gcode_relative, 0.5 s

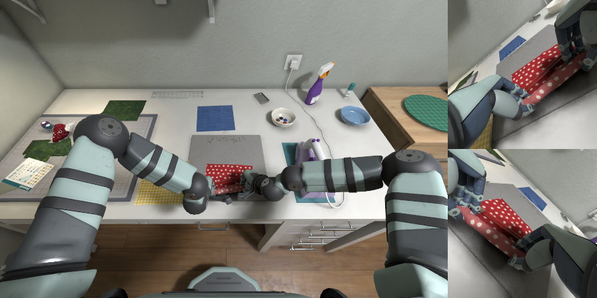R 462 -76 154, 0 22 -98, 99 15 3, 15, tips 12 17 105, 18 46 106, 2 44 107, -11 39 102. L 439 42 154, 6 -22 -97, -99 -16 -2, 6, tips 13 -25 105, 18 -52 108, 4 -36 104, -11 -38 102. Base. Head 0 52. Camera 131 -1 815, 61 0 -79, 0 -100 0

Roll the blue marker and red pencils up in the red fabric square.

T1 G91 G1 X5.7 Y0.4 Z9.9 A-1.3 B7.1 C-1.1 S0.3
T2 G91 G1 X4.9 Y-0.5 Z10.3 A-1.4 B7.5 C-0.8 S0.2
